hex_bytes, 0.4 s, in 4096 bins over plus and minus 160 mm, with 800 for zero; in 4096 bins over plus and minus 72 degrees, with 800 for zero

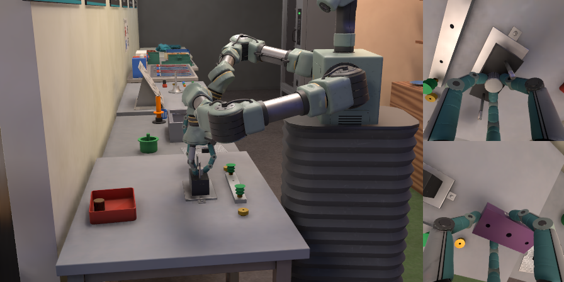R -64 449 1702, -41 91 -2, -11 -2 99, 59, tips 0 -34 146, 34 20 147, -33 20 147. L -48 503 1484, 0 100 0, -40 0 -92, 25, tips 0 21 145, 18 -10 145, -17 -10 146. Base. Camera 579, 0 27 96, 100 1 0

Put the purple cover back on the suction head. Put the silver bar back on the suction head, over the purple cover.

800800800800800800B19800800800800800800800800800805800800800800800C738009408849887298E067E7268E9800800800
